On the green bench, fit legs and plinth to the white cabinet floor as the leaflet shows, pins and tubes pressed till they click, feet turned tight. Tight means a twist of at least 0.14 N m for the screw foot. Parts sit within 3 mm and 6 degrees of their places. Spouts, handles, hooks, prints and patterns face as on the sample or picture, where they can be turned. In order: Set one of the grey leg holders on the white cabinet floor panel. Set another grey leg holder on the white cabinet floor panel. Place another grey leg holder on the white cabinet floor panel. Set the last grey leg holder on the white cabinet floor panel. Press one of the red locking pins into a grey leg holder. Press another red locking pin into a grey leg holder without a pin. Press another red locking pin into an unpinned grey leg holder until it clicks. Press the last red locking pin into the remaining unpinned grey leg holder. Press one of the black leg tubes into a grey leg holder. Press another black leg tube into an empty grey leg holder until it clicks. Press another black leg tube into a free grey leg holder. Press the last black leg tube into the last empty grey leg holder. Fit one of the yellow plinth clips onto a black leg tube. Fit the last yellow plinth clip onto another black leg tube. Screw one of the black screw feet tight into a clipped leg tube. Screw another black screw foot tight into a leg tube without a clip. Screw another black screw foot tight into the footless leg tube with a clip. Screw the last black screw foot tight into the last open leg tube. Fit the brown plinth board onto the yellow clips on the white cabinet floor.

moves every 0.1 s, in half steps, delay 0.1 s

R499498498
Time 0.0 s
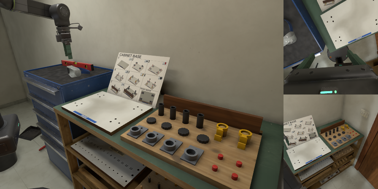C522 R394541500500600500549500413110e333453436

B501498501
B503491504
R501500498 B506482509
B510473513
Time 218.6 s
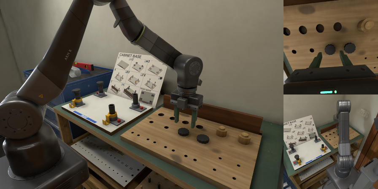C522 R539595399500600500579500439059e471474390

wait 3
R495498504
hold
hold
R497498500
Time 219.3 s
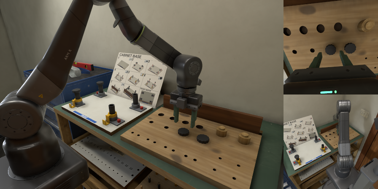C522 R538595400500600500579500439059e471474390

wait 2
R496514499
R496536499
R497546500
R497542500500500500460
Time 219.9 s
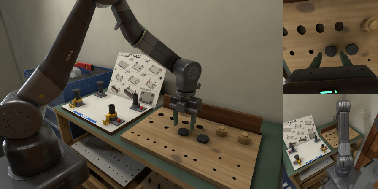C522 R538601400500600500579500439059e472475391

R496526499500500500460
R497510498498500499460
R498500499498500499460
R497500500500500500490
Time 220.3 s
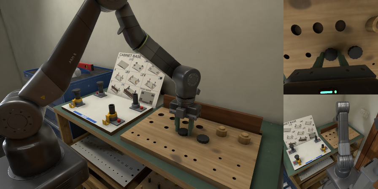C522 R538605400500600500579500439043e476478392

R497484500500500500490
R497464500500500500490
R474448509500476500500
R445442522500440500500
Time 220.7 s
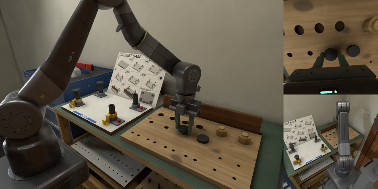C522 R538602400500600500579500439043e474477391

R423448531500416500500
R416464535500406500500
R413474536500402500500
R413476536500402500500
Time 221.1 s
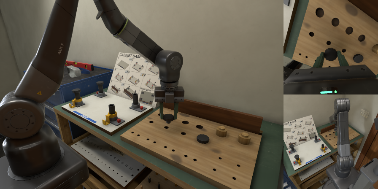C522 R524592406500600500600500491043e460467391

R413476536502402501500
R413476536500400503500
R413476536499400502500
R411476535500400500500
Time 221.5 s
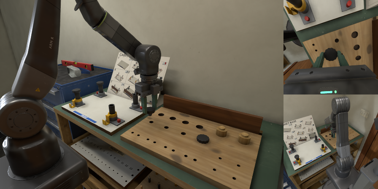C522 R502586415500600500572500570043e445460392

R411476535502400501500
R413476536502402501500
R413476536500402500500
R413478536500400500500
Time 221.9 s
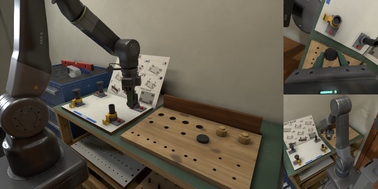C522 R483581423500600500504500600043e431456389

R416480535500402503500
R418482535500406503500
R433492528502424501500
R454504519502450501500
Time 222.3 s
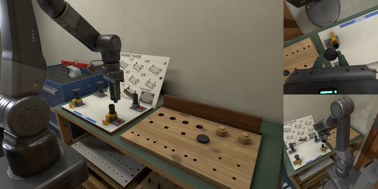C522 R467577430500600499442501582043e420453385

R479508509500474500500
R493504503500490500500
hold
hold
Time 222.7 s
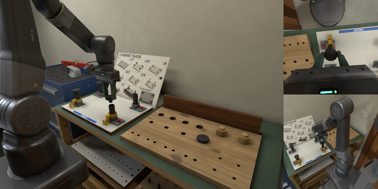C522 R460578433500600500424500565043e418453385

hold
hold
R503500500
hold
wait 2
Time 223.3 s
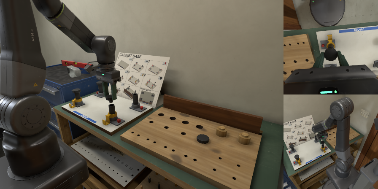C522 R461578433500600500424500565043e418453385

R500508497
R500514497
R498516499
R500514500
R500516500
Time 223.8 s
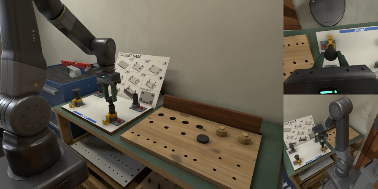C522 R461580433500600500424500565043e419453387

R500516497500508500508
R498510499500546500500
R498504499500586500500
R498504499500604500500
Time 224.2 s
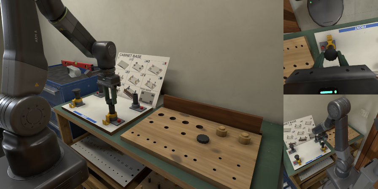C522 R461583433500600500434500575043e420454389

R498504499502608501500
R500504497500608500500
R500504497500608500500
R498504499500610500500
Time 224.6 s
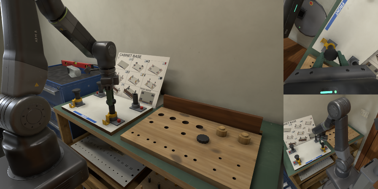C522 R461584433500600500498500600044e421454389

R500504497500610500500
R500504497500608500500
R500504497500608500500
R500504497500608500500
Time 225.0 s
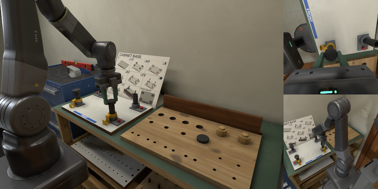C522 R461584433500600500578500562044e421454389

R500504497500608500500
R500504497500610500500
R500504497500610500500
R500504497500608500500
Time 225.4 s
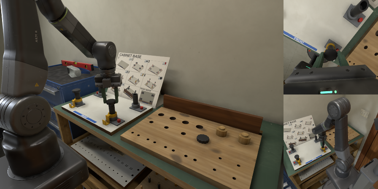C522 R461584433500600500600500496044e421454389

R498504499500608500500
R498504499500608500500
R500504497500608500500
R500504497500610500500
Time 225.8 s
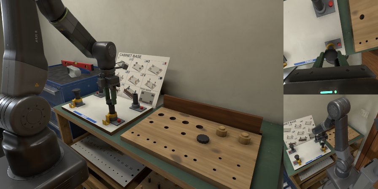C522 R461584433500600500557500418044e421454390

R498504499500610500500
R498504499500608500500
R498504499500608500500
R498504499500608500500
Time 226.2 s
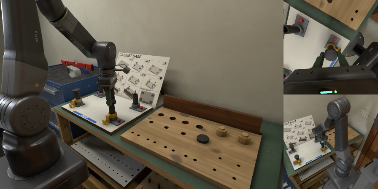C522 R461584433500600500479500402044e421454390

R498504499500608500500
R498504499500608500500
R498504499500608500500
R498504499500610500500
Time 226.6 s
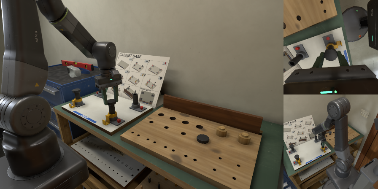C522 R461584433500600500414500448044e421454390

R498504499500602500500
R498504499500564500500
hold
hold
